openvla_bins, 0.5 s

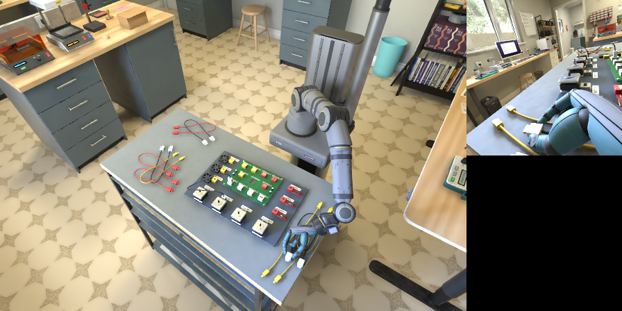R 183 315 905, -39 92 -10, -87 -33 37, 7, tips 13 26 104, 14 53 105, 5 37 58. Base. Camera 1758, -5 -68 -73

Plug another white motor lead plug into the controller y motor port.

134 101 113 128 128 128 0 128 130 128 128 126 128 128 129 126 128 128 128
